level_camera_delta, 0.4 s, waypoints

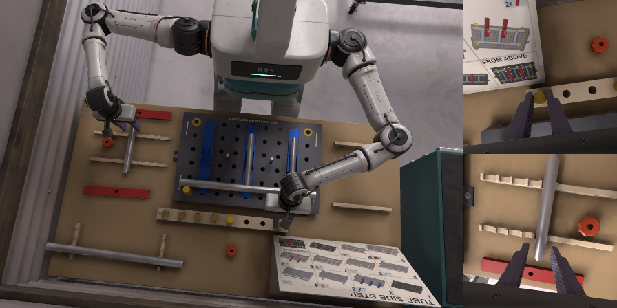R -364 1246 408, 9 100 0, -99 9 10, 42. L 155 1225 66, -3 94 -34, -100 0 10, 24. Base. Camera 2110, -1 97 24, 100 1 0

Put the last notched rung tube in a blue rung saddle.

R501517500500500500460 L500500500500500500476 B500500500
